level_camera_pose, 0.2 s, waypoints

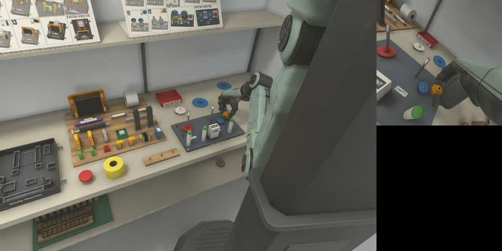R 228 688 874, 0 100 0, -52 0 86, 25, tips 19 34 148, 31 79 150, 8 78 149, -14 51 68. Base. Camera 747, 4 67 75, 100 -6 0
R557672469500600500448500586025t500500500i500500500m500500500r500500500 B500500500

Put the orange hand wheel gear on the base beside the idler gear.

R557673469500600500448500586011t502518495i498490497m499493498r500499500
